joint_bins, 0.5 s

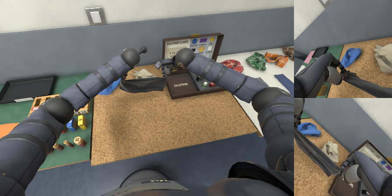R joints 55 41 -62 96 41 -67 42, 612 -180 177, 0 0 -100, 99 17 0, 0, tips 16 41 122, 16 55 124, 7 45 63, -10 43 56, -22 42 51. L joints 59 7 -64 74 17 -104 92, 625 54 179, 0 0 -100, -73 -68 0, 0, tips 15 -40 123, 17 -53 125, 7 -45 63, -10 -43 56, -22 -42 51. Torso joints 810. Base. Head -8 55. Camera 122 -10 690, 57 -8 -82, -14 -99 0

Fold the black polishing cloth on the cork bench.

128 127 128 127 128 128 127 0 128 128 128 128 128 128 128 128 128 128 128 128 128 128 128 129 123 130 121 125 123 135 0 128 128 128 128 128 128 128 128 128 128 128 128 128 128 128 128 128 128 128 128 128
